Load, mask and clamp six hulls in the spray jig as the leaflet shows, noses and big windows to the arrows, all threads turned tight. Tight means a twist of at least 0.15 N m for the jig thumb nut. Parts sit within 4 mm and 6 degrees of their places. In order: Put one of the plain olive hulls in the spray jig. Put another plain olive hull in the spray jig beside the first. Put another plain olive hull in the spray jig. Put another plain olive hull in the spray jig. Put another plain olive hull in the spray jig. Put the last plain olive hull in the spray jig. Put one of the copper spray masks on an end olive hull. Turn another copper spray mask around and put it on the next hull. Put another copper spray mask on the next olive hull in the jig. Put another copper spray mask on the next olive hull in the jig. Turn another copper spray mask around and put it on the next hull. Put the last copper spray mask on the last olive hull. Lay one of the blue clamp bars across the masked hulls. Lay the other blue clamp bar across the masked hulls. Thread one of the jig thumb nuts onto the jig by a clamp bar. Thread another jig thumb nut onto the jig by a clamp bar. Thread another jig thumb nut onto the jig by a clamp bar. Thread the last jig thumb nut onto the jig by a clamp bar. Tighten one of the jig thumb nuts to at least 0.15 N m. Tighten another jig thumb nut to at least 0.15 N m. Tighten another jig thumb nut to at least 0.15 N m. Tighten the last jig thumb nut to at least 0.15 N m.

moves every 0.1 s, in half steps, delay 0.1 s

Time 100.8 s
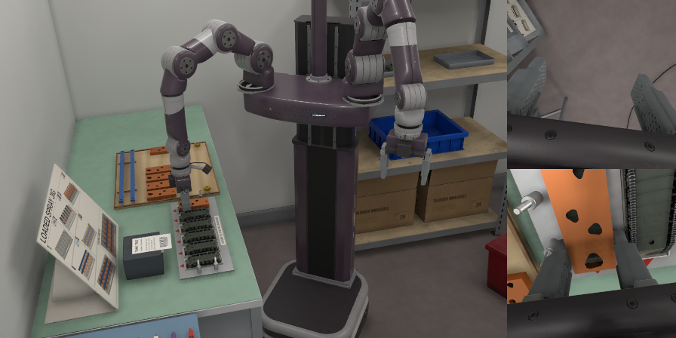C528 R432752651499600500519500402046e441626658 L594686568500600500590500457094e589576612

hold
hold
R498500501500500500510
R498500501500500500503
R498492504
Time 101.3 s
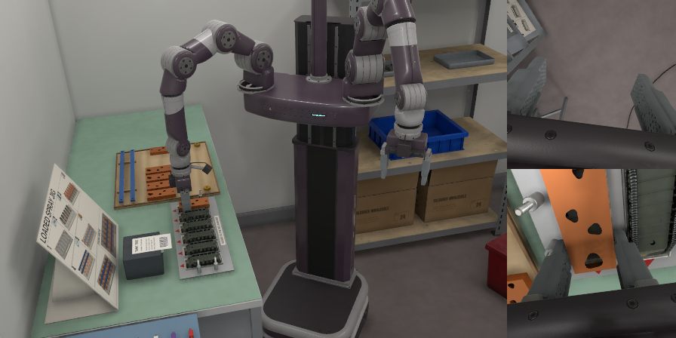C528 R432752651500600500519500402053e441626658 L594686568500600500590500457094e589576612

R497482507
R498468504
R501456502
R502452499
R501460502500502500500
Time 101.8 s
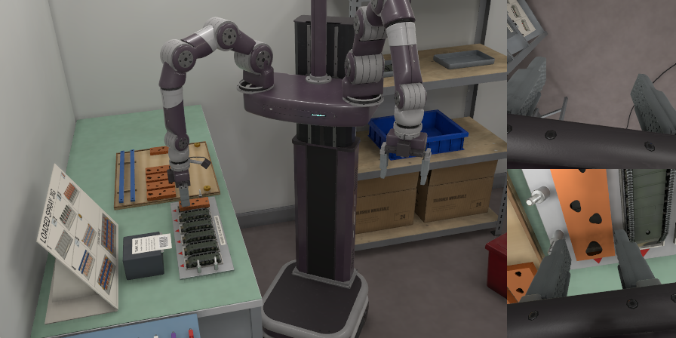C528 R432745652500600500519500402049e442619659 L594686568500600500590500457094e589576613

R497460512500510500500
R491454529500522500500
R484458553500540500505
R476476579500562500500
R470490598500578500500
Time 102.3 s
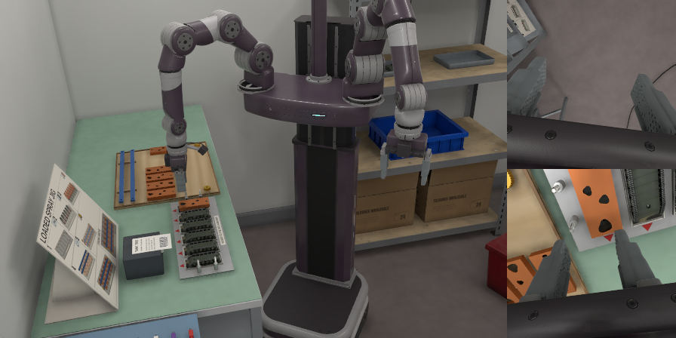C528 R430734658499600500501500400055e442608665 L594686568500600500590500457094e589576612

R465496609500586500500
R463500613500588500500
R463500616500590500500
R463498616500592500500
R466498616502592499500
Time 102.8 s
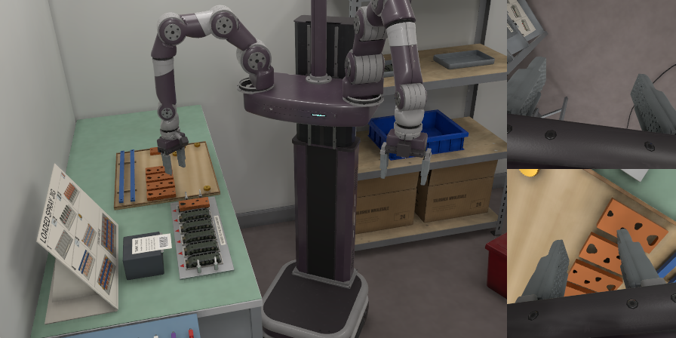C528 R420733687500600499429499430054e434607690 L594686568500600500590500457094e589576612

R464500617503590500500
R464500617503590500500
R464500615503590500500
R463500616503590500500
R464500617503592500500
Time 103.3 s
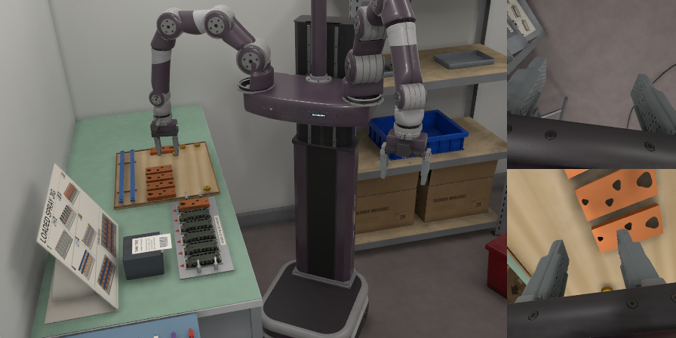C528 R410732718500600499400500509054e432609714 L594686568500600500590500457094e589576612

R464500617503592500500
R463500616503590500500
R464500615503590500500
R467506608503584500500
R470514596503574500500
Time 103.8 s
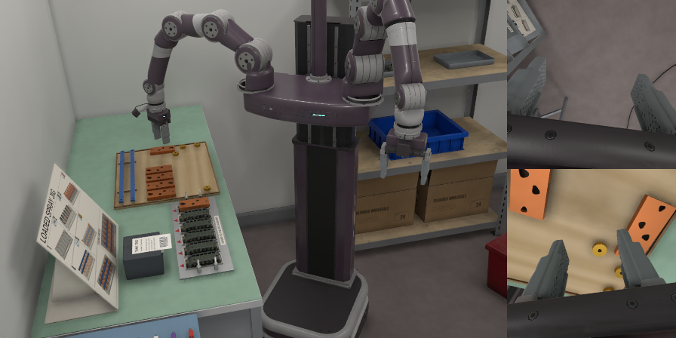C528 R400732750500600499443501582054e433617733 L594686568500600500590500457094e589576612

R478532572503556500500
R487552544503534500500
R494556522503518500500
R496544508
R500526500
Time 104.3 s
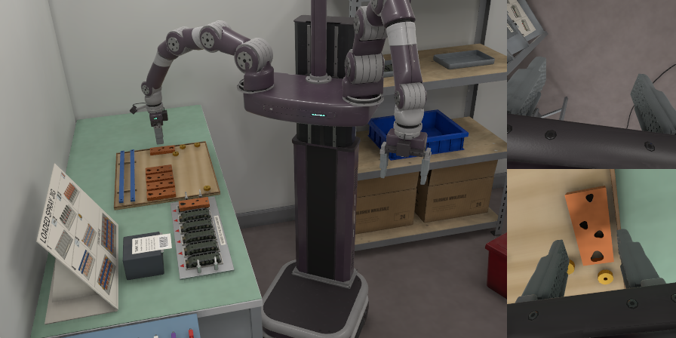C528 R395742767501600499485501599054e433634742 L594686568500600500590500457094e589576612

hold
hold
hold
hold
hold
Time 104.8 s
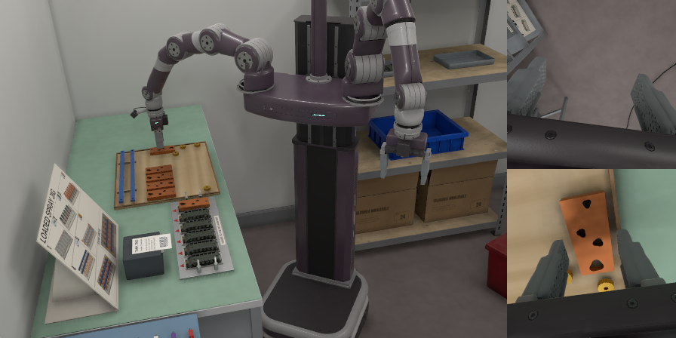C528 R394746767500600500485500599054e433637742 L594686568500600500590500457094e589576612

hold
hold
R503498498
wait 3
R503510500
R503522500
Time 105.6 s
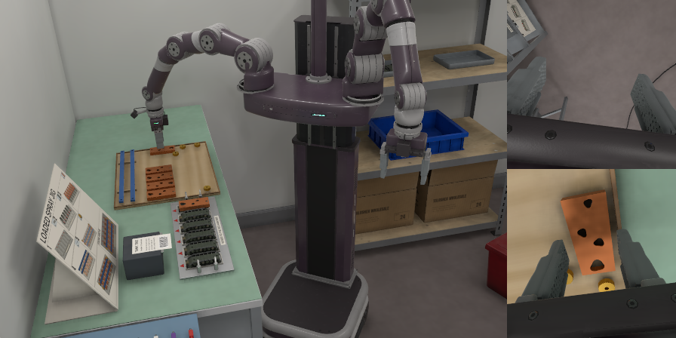C528 R394746767500600500485500599054e433637742 L594686568500600500590500457094e589576612

R502524499
R500520500
R502512499
hold
hold
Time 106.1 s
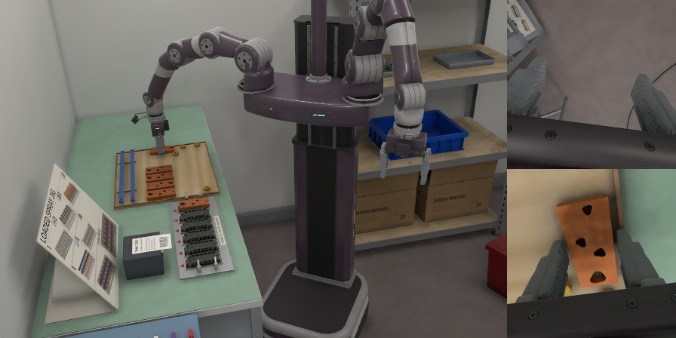C528 R395752767501600500485500599054e433643742 L594686568500600500590500457094e589576612

hold
R503498500501500502485
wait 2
R500498500
R500492500
R502480499500500500490
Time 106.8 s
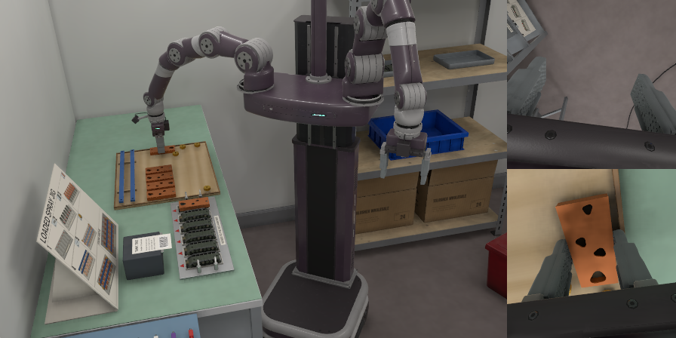C528 R395752767500600501485499599047e433642742 L594686568500600500590500457094e589576612

R502468499
R502464499
R503460498499498498500
R504452495500496500500
R509442481498488501500
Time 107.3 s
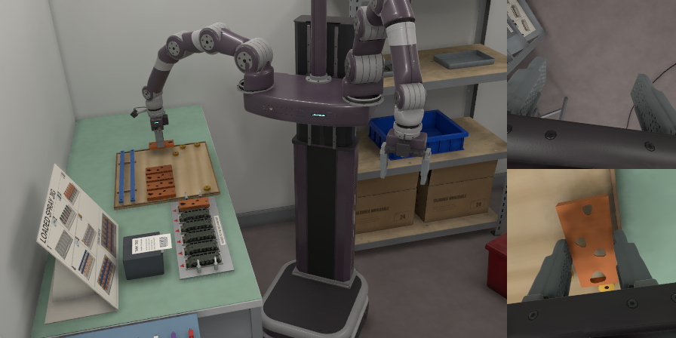C528 R395744767500600501484499599047e433635742 L594686568500600500590500457094e589576612

R516434461497474500500
R525442435499456498500
R534464411499438498500
R540482395499426498500
R542492388499422498500
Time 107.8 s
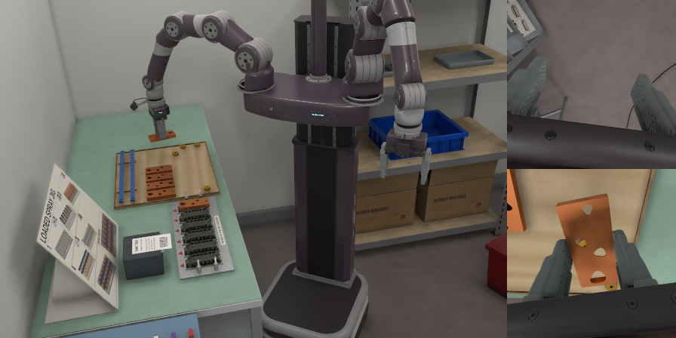C528 R400730753500600500453499588047e434616734 L594686568500600500590500457094e589576612

R544498387499420498500
R544500387497418500500
R544498387497420500500
R544498387499420498500
R544500387499420498500
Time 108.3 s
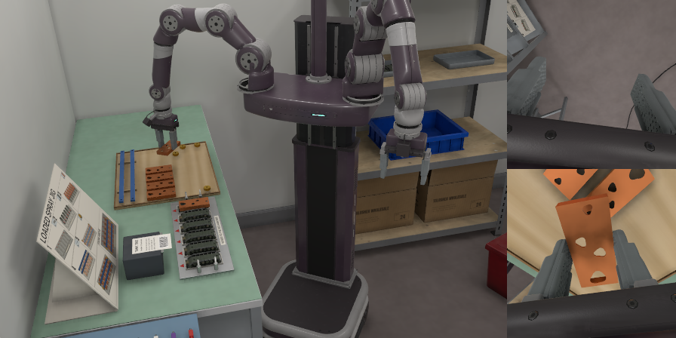C528 R411730722500600501405499532047e434607716 L594686568500600500590500457094e589576612

R544500387497420500500
R544498387497420500500
R544498387499420498500
R542500388499418498500
R542500388497418500500
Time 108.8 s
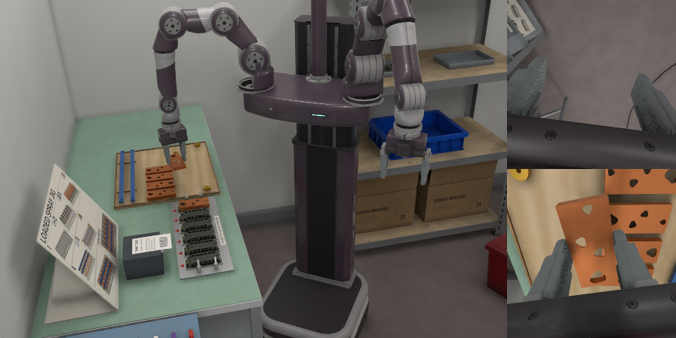C528 R423730691500600501410500457047e436604692 L594686568500600500590500457094e589576612

R545500388497420500500
R546500390500420500500
R546502390500420500500e529502400 Le500502500
R546502390497420500500e526502400 Le500504500
R542510398497426500500e530512412
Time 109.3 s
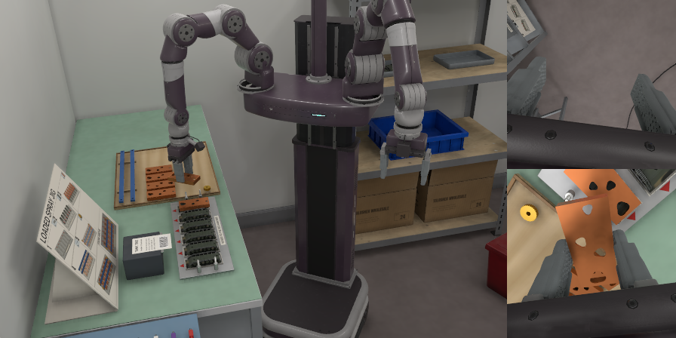C528 R435729656499600501472501404047e446604661 L594686568500600500590500457094e589576613

R538524413499436498500
R529542434499450498500
R516560461497468500500
R509560481497484500500
R504544495
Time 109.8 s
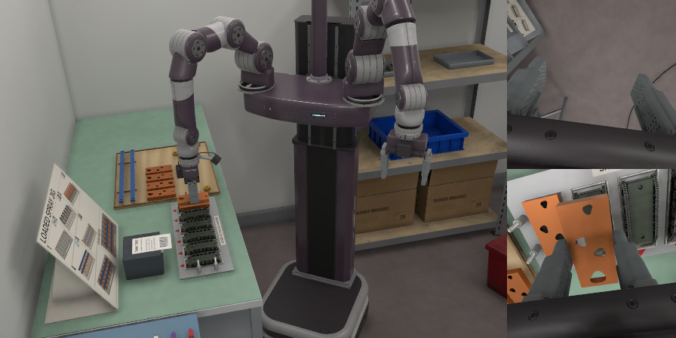C528 R442740638500600501518501402047e450616646 L594686568500600500590500457094e589576613

R500524500
R501508502
R501500502
hold
hold
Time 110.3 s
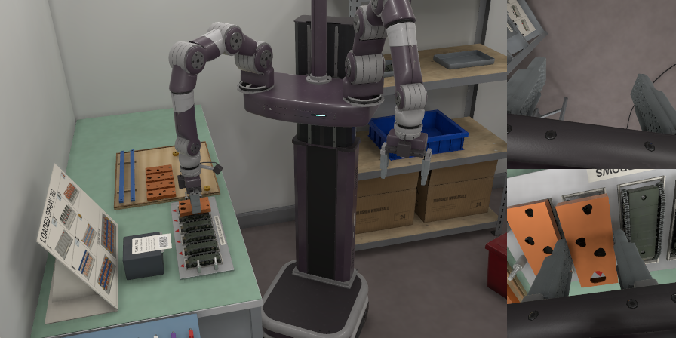C528 R443745637500600500519500402047e450619646 L594686568500600500590500457094e589576613

hold
hold
R500498503
hold
R500498503
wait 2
R501506502
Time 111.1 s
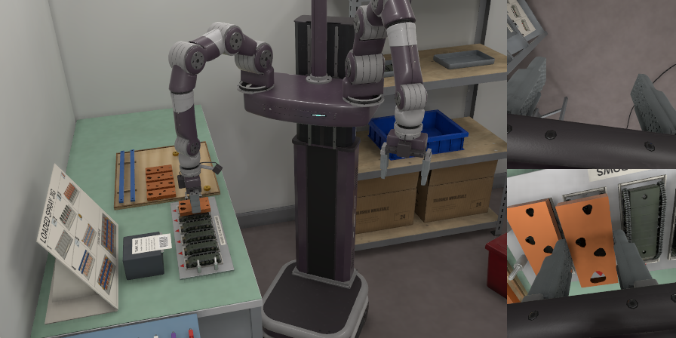C528 R442745637500600500519500402047e450619646 L594686568500600500590500457094e589576613

R501512502
R501514502
R501514502
R501514502
R501510502
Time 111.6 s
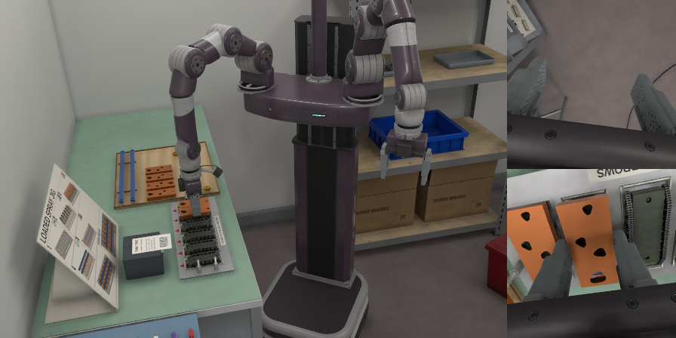C528 R443748637500600500519500402047e449622645 L594686568500600500590500457094e589576613

R500506503
hold
hold
hold
R501500502502500499510
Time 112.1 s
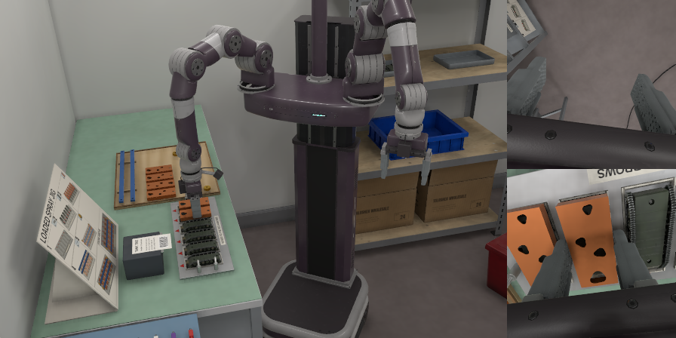C528 R442750637500600500519500402047e449624645 L594686568500600500590500457094e589576613

R501500502502500499505
hold
hold
hold
R500490503
R500478503
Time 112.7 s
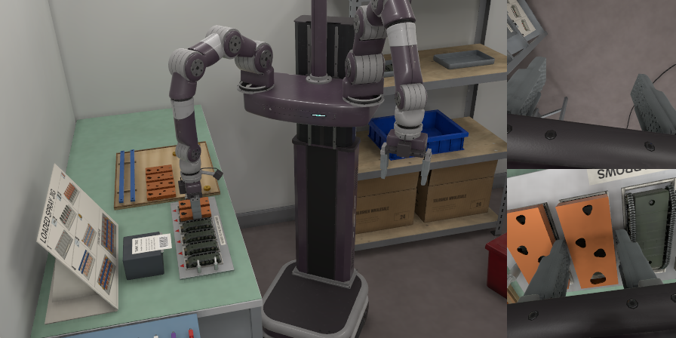C528 R443750637500600500519500402052e449624645 L594686568500600500590500457094e589576613

R501470504
R499462506
R493446517
R483436535
R470448561
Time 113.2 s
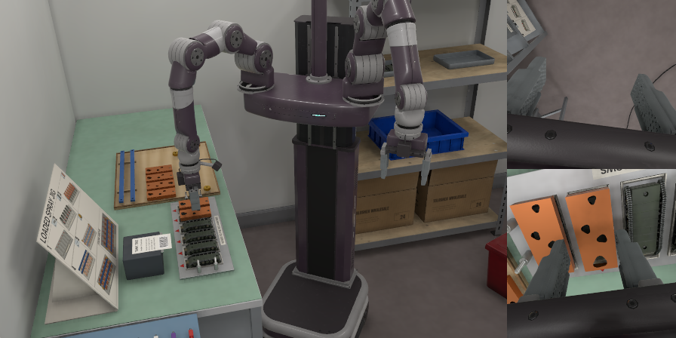C528 R442741639500600500519500402052e449615648 L594686568500600500590500457094e589576613

R459468587
R449484601
R446494606
R444498607500500500500
R444498607
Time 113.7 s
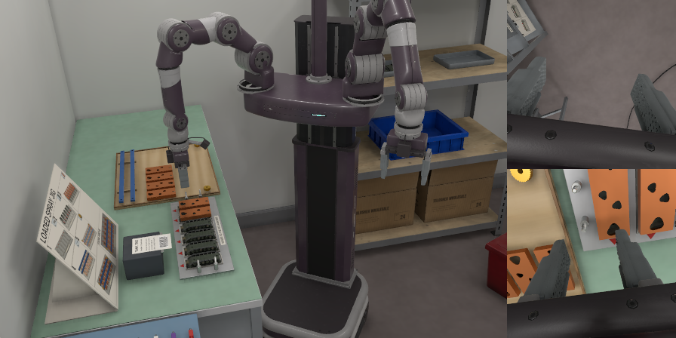C528 R430733662500600500519500402052e438607667 L594686568500600500590500457094e589577613

R441496607
R441496607
R440498608e475504595
R440498608e488508595
R440496608e495508592
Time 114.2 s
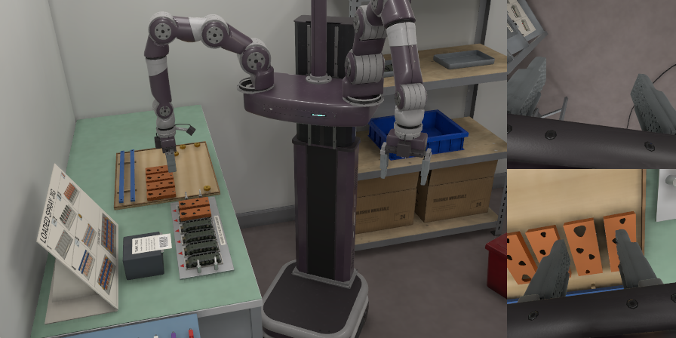C528 R416733692500600500519500402052e427607693 L594686568500600500590500457094e589577613

R445500609e497516584
R451508600
R461520585
R473542559
R485558533
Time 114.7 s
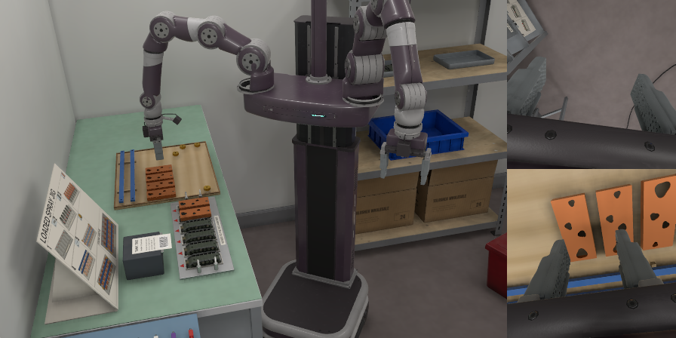C528 R401735719500600500519500402052e425612714 L594686568500600500590500457094e589577613

R493552515
R499534506
R503516500
hold
hold
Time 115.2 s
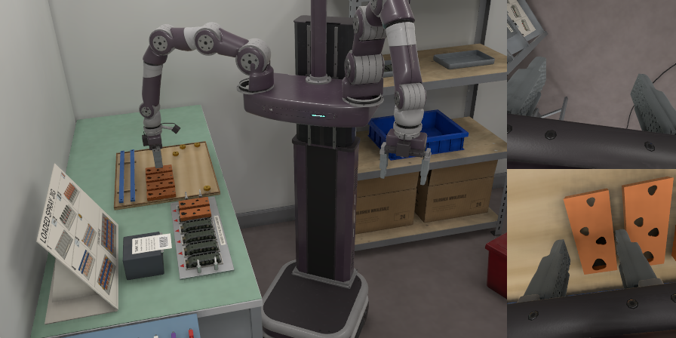C528 R399746723500600500519500402052e423624717 L594686568500600500590500457094e589577613

hold
hold
hold
R502508499
R502518499
R503522500
